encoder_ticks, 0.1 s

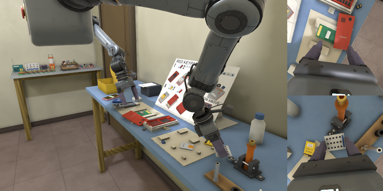R joints 74 52 -122 104 -44 -50 -4, 439 -369 990, 40 -32 -86, -65 -76 -1, 62. L joints 80 54 -125 120 -31 -26 -118, 356 186 1029, 20 -28 -94, -96 -23 -13, 80. Torso joints 671. Base. Camera -99 -756 1382, 47 83 -30, 86 -50 -2
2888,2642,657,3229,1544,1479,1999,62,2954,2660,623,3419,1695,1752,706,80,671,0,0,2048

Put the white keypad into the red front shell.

2914,2655,634,3274,1605,1483,1883,56,2956,2661,623,3421,1693,1751,707,80,670,0,0,2048
